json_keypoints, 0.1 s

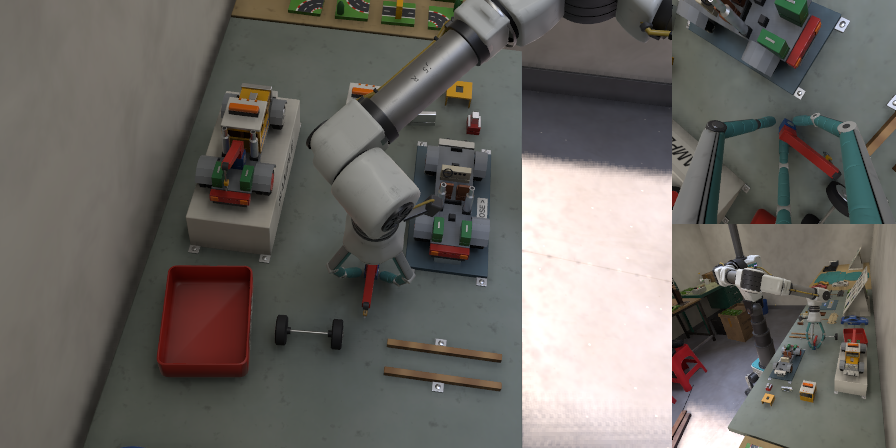R 566 -122 23, 8 -32 -95, -26 91 -33, 31, tips 0 -21 199, 19 11 199, -19 11 199. Camera 372 553 1016, 22 -58 -79, -92 -39 3
{"arm": {"points": [556.0, -84.0, 136.5, 572.1, -145.0, 31.3, 559.1, -98.8, 14.8], "thumb": [0.0, -21.3, 199.0], "index": [19.1, 11.2, 199.3], "middle": [-19.2, 10.6, 199.4]}}

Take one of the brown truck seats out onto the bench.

{"arm": {"points": [555.9, -83.5, 152.3, 571.0, -143.2, 46.6, 559.1, -99.6, 31.0], "thumb": [0.0, -19.3, 199.0], "index": [17.1, 10.2, 199.3], "middle": [-17.2, 9.6, 199.4]}}
